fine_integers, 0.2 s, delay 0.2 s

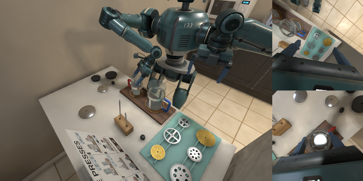R 349 -121 936, 41 -39 -83, -68 -73 0, 74. L 348 228 1108, 0 0 -100, -10 99 0, 110. Base. Camera 862 226 1424, -61 -40 -68, -55 83 0
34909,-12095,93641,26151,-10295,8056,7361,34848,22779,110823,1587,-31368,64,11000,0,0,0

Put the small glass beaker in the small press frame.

34886,-12085,92762,26160,-10290,8063,6766,34844,22778,110825,1585,-31369,66,11000,5,-9,2
